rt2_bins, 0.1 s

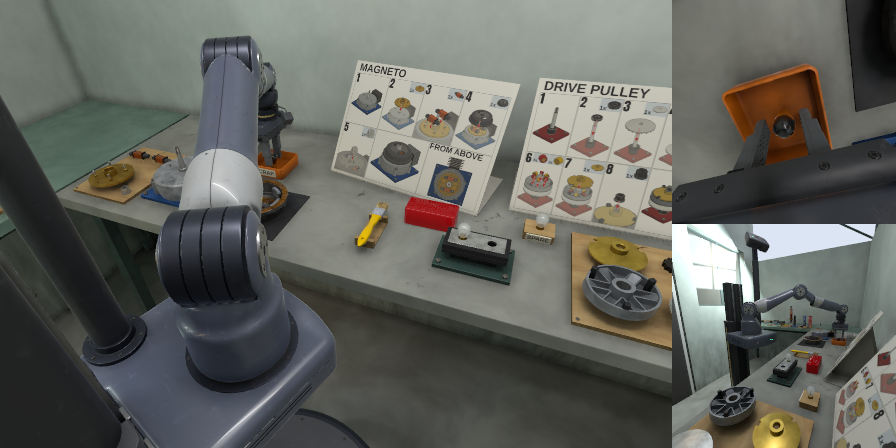R 531 464 39, 0 0 -100, -96 -29 0, 38. Base. Camera -113 -366 585, 58 54 -61, 65 -76 -5

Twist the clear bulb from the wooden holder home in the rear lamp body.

0 128 128 134 128 128 128 167 128 128 128
